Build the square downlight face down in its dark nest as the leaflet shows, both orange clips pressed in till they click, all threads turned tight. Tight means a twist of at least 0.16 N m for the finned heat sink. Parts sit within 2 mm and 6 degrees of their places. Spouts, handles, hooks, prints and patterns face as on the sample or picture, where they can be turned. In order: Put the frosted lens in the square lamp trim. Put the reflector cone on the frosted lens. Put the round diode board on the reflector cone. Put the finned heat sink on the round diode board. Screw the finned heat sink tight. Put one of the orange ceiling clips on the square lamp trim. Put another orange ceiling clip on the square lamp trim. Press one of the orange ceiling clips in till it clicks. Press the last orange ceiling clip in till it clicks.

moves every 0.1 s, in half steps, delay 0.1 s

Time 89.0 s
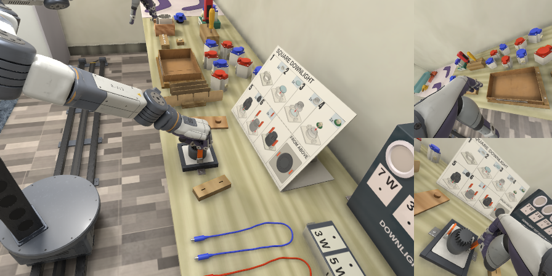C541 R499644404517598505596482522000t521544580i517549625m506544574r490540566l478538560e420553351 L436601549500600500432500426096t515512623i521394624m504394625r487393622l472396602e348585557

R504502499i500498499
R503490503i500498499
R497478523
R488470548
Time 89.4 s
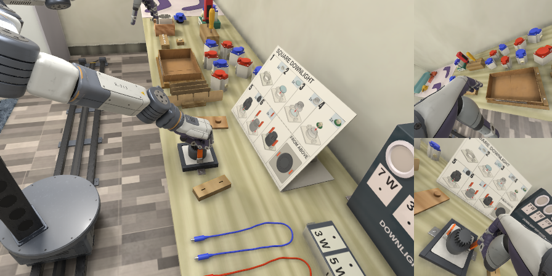C541 R500643404514599503596486522000t521544580i518545623m506544574r490540566l478538560e420551351 L437601548500600500432500427096t515512623i521394624m504394625r487393622l472396602e348585556

R481480573
R481496582
R486512569
R491522545
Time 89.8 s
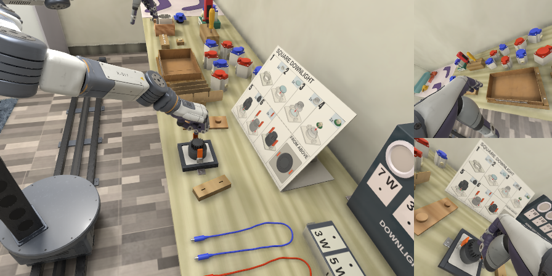C541 R497640418514599503596486522000t521544580i518545623m506544574r490540566l478538560e423553353 L437601549500600500432500426096t515512623i521394624m504394625r487393622l472396602e348585556

R495522521
R497516506
R499512499
R497516497
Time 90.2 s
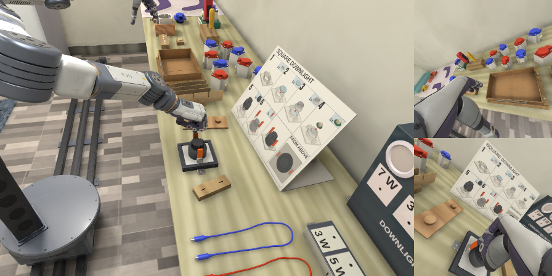C541 R496644422514599503596486522000t521544580i518545623m506544574r490540566l478538560e426556355 L437601549500600500432500427096t515512623i521394624m504394625r487393622l472396602e348585556

R497520494
R496528493i500501501
R496536490
R496544490i499503501
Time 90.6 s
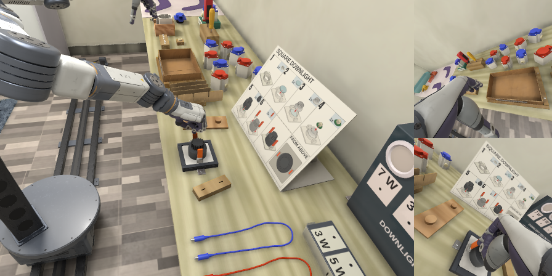C541 R495644422516599504596484523000t521543581i518544623m506544574r490540566l478538560e427556355 L436601549500600500432500426096t515512623i521394624m504394625r487393622l472396602e348585557

R496544490i499506502
R496544490
hold
Ri499506502
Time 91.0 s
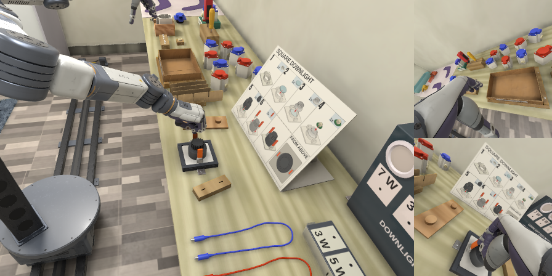C541 R495644422517599505596483522000t521544581i518546624m506544574r490540566l478538560e426556355 L436601549501600500432500426096t515512623i521394624m504394625r487393622l472396602e348585557

Ri499507502
R500536492
R503522494
R507508499i498507502
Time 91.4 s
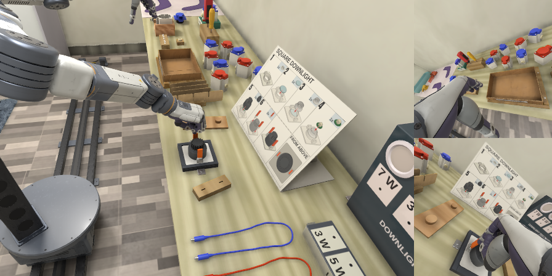C541 R495644422516599505596484522000t521544580i518547624m506544574r490540566l478538560e426556355 L436601549500600500432500426096t515512623i521394624m504394625r487393622l472396602e348585557

R507496502
R503476500
R499454496i499505501e479486487
R488436487i500498499e465476478
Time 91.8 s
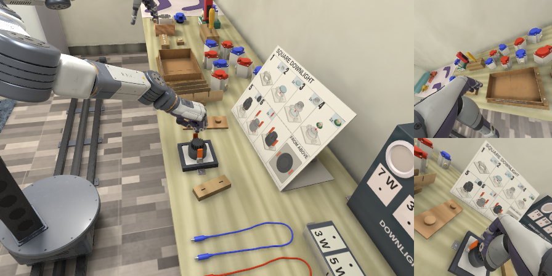C541 R496641422514599503596486522000t521544581i517552626m506544574r490540566l478538560e426556355 L438601549500600500432500427096t515512623i521394624m504394625r487393622l472396602e348585556

R474424475i501497499
R464428465i500499500
R456444457
R458460459
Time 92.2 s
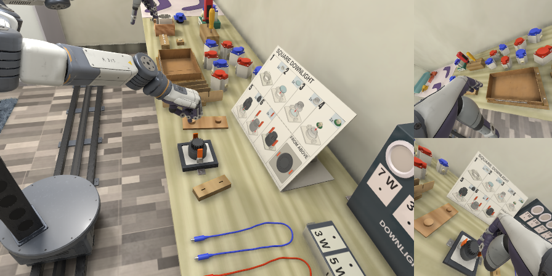C541 R490627416514599503596485522000t521544580i517547624m506544574r490540566l478538560e417549350 L437601549500600500432500427096t515512623i521394624m504394625r487393622l472396602e348585557

R468470467
R479480478
hold
hold
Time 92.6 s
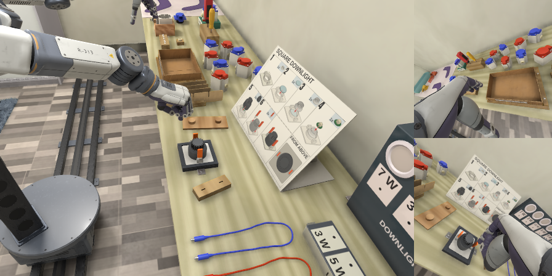C541 R484622410514599503596486522000t521544581i517548625m506544574r490540566l478538560e406541346 L437601549500600500432500426096t515512623i521394624m504394625r487393622l472396602e348585557

hold
hold
hold
Rt500500508i499508502m500500504r500499501
Rt498492529i499527504m499505522r500498513l500499505
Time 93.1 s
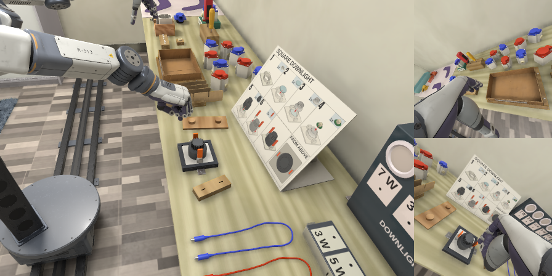C541 R484622410514599503596486523000t521544581i517548625m506544574r490540566l478538560e406541346 L437601549500600500432500426096t515512623i521394624m504394625r487393622l472396602e348585557

Rt496468542i500543502m498528544r498509538l500501527
Rt495449534i502544499m498551544r497546553l497525546
Rt497453515i505533496m499552527r496564540l493560538
Rt498471500i503517496m500537507r499556516l493560517
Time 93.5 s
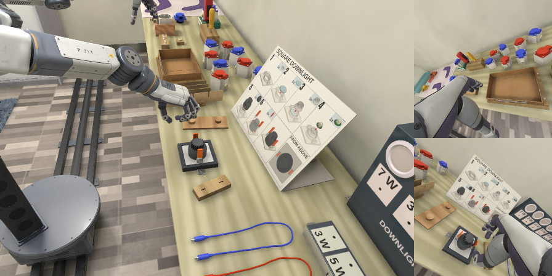C541 R484622410514599503596486523065t516507625i517595627m504579623r487563617l475548599e406541346 L437601549500600500432500426096t515512623i521394624m504394625r487393622l472396602e348585557

Ri503507498m500518500r501525500l498537498
Rr501510498l501513495
Rl501508496
hold
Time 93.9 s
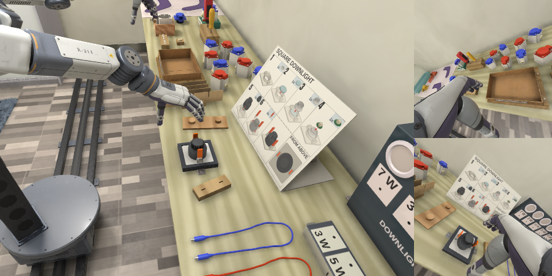C541 R484622410514599503596486523096t515488623i521605625m504606625r488605622l472600605e406541346 L437601549500600500432500426096t515512623i521394624m504394625r487393622l472396602e348585557

hold
hold
hold
hold
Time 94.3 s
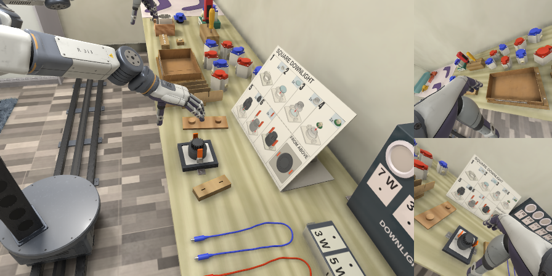C541 R484622410514599503596486523096t515488623i521605624m504606625r487607621l472604602e406541346 L437601549500600500432500426096t515512623i521394624m504394625r487393622l472396602e348585557

hold
hold
hold
hold
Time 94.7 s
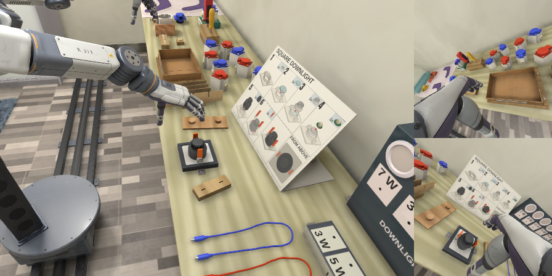C541 R484622410514599503596486523096t515488623i521605624m504606625r487607621l472604602e406541346 L437601549500600500432500426096t515512623i521394624m504394625r487393622l472396602e348585557

done
